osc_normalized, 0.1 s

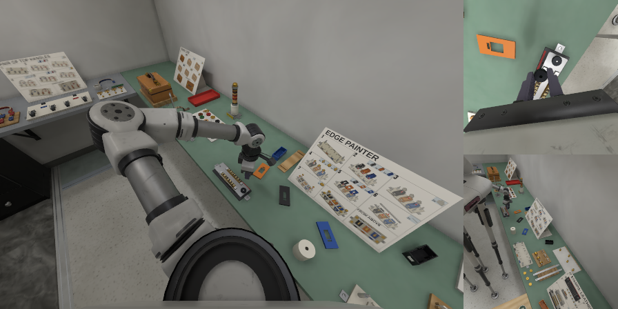R 636 -72 113, 0 -1 -100, -97 26 0, 25. Base. Head 0 49. Camera 248 0 684, 66 0 -75, 0 -100 0

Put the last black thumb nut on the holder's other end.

[0.104, 0.136, -0.022, 0.000, 0.002, 0.234, 0.99, 0.000, 0.000, 0.000, 0.000, 0.000]
